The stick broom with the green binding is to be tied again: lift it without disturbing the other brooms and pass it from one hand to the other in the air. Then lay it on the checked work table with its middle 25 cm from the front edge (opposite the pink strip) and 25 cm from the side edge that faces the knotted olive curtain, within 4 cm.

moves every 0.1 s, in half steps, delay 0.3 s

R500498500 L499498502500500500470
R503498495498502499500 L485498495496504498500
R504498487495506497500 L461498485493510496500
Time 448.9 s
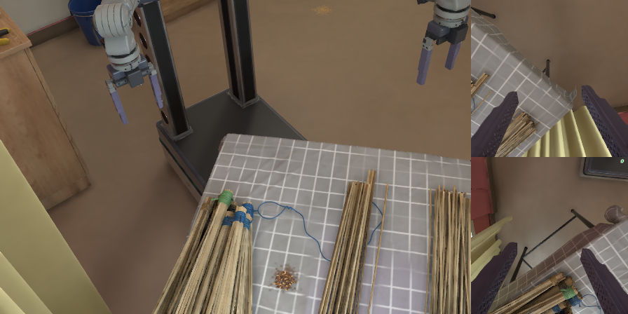C547 R429683464500600500586500552080e430620489 L601683477500600500586500551080e588620498

R507498477491512496500 L432496475489516495500
R508496470489516495500 L411496467486522493500
R509496464489516495500 L398494463481526493500
R507496463489516495500 L396492462481524493500
R506494465489516495500 L396492462483524494500
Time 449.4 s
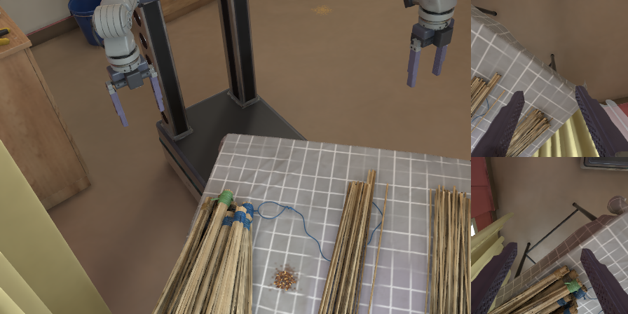C547 R430683461502600497588500548080e429620488 L594683474502600496589500546064e580620499

R503494466488516496500 L395492459484524497500
R501494467488516496500 L396490462483522498500
R501494467488516496500 L395488464483522498500
R500492469488514496500 L394488466483522498500
R500492469488514496500 L394486466483520498500
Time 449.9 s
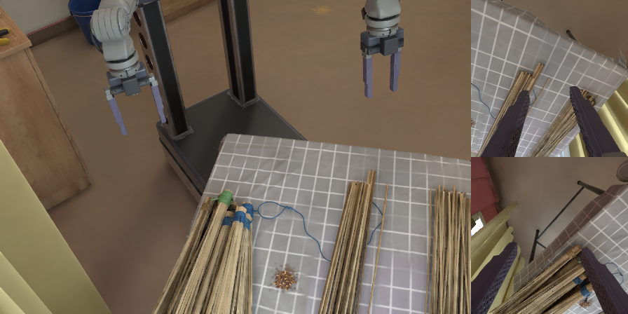C547 R431682451505599486594500533080e429620485 L564681462505598479597500523050e555620500

R498492468490514497500 L395486468483520498500
R495492469490514497500 L392486469485520499500
R494492471489514499500 L392486471484520501500
R494490471489514499500 L393484472484520501500
R494490471489512499500 L393484474484520501500
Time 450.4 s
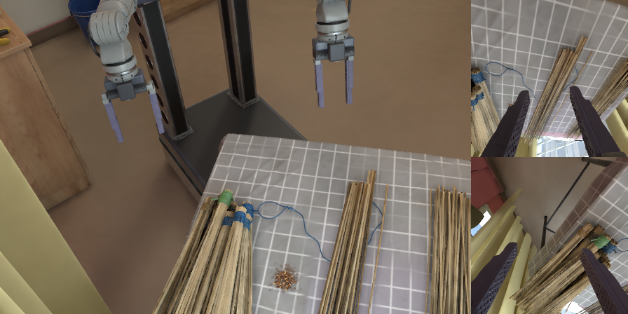C547 R431681442505597476598500520080e429620483 L537678453502593464600500505050e533620500

R492490471489512499500 L391482473486520502500
R492490471489512499500 L392482476485520504500
R491490473489512499500 L391482477485518504500
R491490473491512500500 L392482480485518504500
R490490475491514500500 L389482481485518504500
